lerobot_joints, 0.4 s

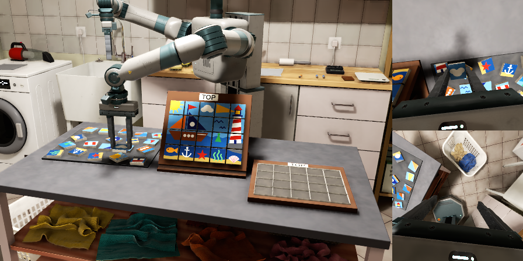R joints 115 53 -94 116 -69 98 -96, 509 -279 301, 0 0 -100, -35 -94 0, 128. L joints 103 41 -122 79 105 -69 83, 697 353 74, 0 -1 -100, 77 -63 0, 51. Torso joints 671. Base. Camera 1128 1608 610, -48 -81 -35, -86 51 0
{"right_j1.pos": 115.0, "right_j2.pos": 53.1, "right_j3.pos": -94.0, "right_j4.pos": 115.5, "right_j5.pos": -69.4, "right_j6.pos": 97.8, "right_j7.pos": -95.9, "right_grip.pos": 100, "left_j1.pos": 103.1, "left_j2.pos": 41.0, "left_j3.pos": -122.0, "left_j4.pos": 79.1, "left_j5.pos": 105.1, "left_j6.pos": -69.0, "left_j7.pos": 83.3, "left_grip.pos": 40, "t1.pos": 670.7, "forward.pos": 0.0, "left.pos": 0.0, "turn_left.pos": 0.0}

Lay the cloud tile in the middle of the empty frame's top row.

{"right_j1.pos": 115.0, "right_j2.pos": 53.1, "right_j3.pos": -94.0, "right_j4.pos": 115.5, "right_j5.pos": -69.4, "right_j6.pos": 97.8, "right_j7.pos": -95.9, "right_grip.pos": 100, "left_j1.pos": 103.8, "left_j2.pos": 50.4, "left_j3.pos": -122.6, "left_j4.pos": 75.1, "left_j5.pos": 104.9, "left_j6.pos": -71.1, "left_j7.pos": 69.7, "left_grip.pos": 35, "t1.pos": 670.4, "forward.pos": 0.0, "left.pos": -0.1, "turn_left.pos": 0.0}
